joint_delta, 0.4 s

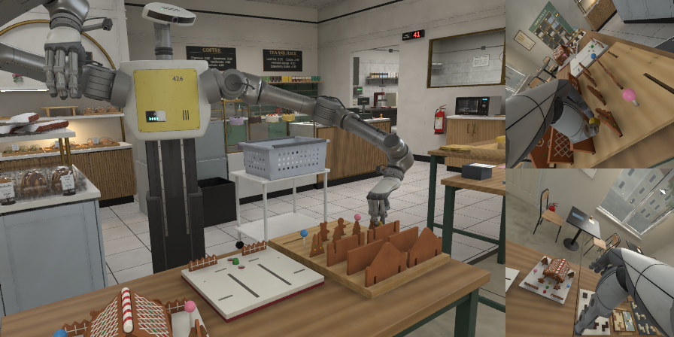R joints 87 70 -56 106 -103 86 -124, 603 -199 1323, 0 0 -100, 100 0 0, 104, tips 9 -10 133, 25 112 135, 7 113 135, -11 113 131. L joints 6 74 -21 67 124 -66 -103, 442 654 880, 13 0 -99, -37 93 -5, 4, tips 16 -35 134, 17 -63 135, 7 -48 71, -11 -45 62. Torso joints 861. Base. Camera 1492 -14 1298, -96 22 -19, 23 97 -4

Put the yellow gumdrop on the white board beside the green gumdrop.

R501499500498500500499500 L446596495761503645670496t501492498i501507498m500499499r500500500 B500500500
